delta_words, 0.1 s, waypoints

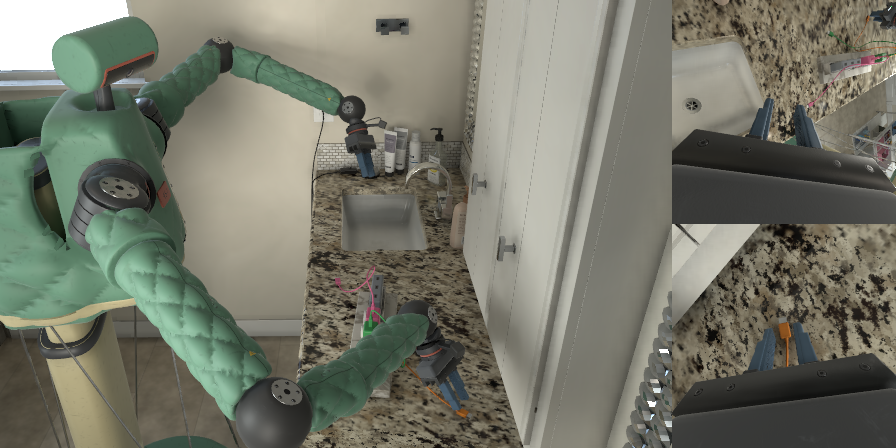R 254 1035 990, 45 82 -35, -60 -1 -80, 27. L 83 825 1739, 23 80 -55, -52 -37 -77, 30. Base. Camera 1074, -1 50 87, 100 2 0

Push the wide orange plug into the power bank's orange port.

R right 1 down 10 near 1 tipaway 0 L right 0 B500500500
